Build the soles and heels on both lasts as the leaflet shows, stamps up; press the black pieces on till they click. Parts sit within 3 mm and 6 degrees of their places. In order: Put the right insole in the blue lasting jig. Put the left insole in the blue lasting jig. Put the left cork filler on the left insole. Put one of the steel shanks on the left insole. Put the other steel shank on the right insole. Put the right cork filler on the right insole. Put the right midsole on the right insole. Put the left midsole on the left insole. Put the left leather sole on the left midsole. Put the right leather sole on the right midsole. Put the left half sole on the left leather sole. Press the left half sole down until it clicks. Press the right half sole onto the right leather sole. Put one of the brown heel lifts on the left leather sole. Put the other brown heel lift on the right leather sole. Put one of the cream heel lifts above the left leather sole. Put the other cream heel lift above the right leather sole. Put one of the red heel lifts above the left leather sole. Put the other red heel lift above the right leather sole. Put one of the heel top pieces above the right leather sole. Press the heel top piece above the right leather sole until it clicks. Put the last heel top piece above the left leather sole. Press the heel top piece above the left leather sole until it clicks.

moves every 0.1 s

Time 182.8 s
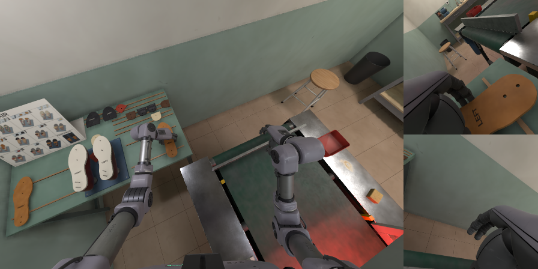C567 R575648307500600500496500600071t515504625i524589625m505589625r489540566l473538559e580649219 L445704326500600501406500465059t515491624i524418625m505416625r488459557l472461551e439643244

L447474477r500498499l500499499
L444472476501500500500
L444472476501500500500
L445472476501500500500
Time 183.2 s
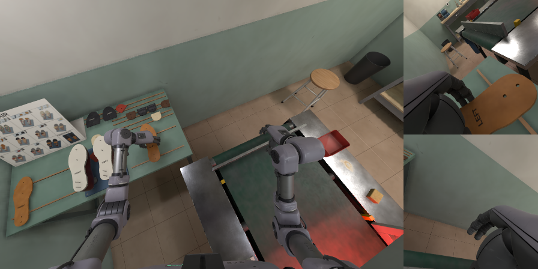C567 R575648307500600500496500600071t515504625i524589625m505589625r489540566l473538559e580649219 L424694317499600503406500465059t515491624i524418625m505416625r488457556l472460551e419644232

L445473476501500500500
L444473476
L445473476501500500500
L445472476
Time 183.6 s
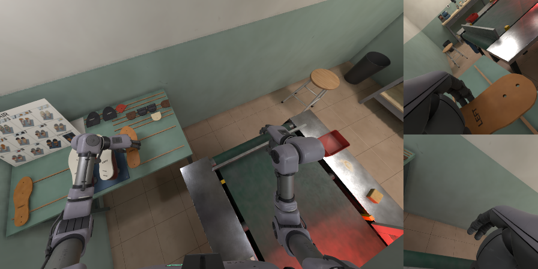C567 R575648307499600500496500600071t515504625i524589625m505589625r489540566l473538559e580649219 L399681306498600505406500465058t515491624i524418625m505416625r488457556l472460551e394634221

L445472476501500501500
L443472476501500501500
L448476478501500500500
L451480479501500500500
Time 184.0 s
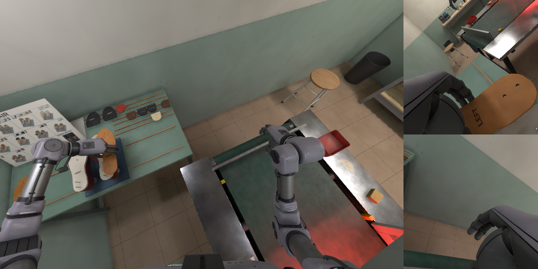C567 R575648307499600500496500600071t515504625i524589625m505589625r489540566l473538559e580649219 L376670296498600506406500465058t515491624i524418625m505416625r488457556l472460551e374614211

L461489483
L476501490
L490506495
L497505498
